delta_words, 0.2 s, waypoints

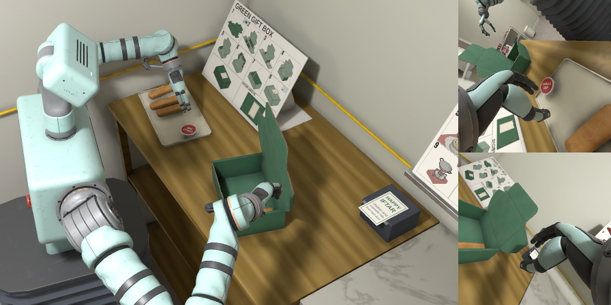R 77 1136 1017, 26 91 33, 54 -42 72, 40, tips 12 13 105, 18 66 105, 4 66 105. L -172 1284 1590, 17 99 2, -36 4 93, 46, tips 13 -10 104, 18 -68 105, 3 -69 105. Base. Camera 1372, -1 69 73, 100 2 0

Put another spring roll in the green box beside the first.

R right 0 tipaway 0 close 1t500500500i500500500m500500500 L left 29 down 6 away 42 tipaway 2 ccw 2 tipleft 1 open 1t500500500i500500500m500500500 B500500500
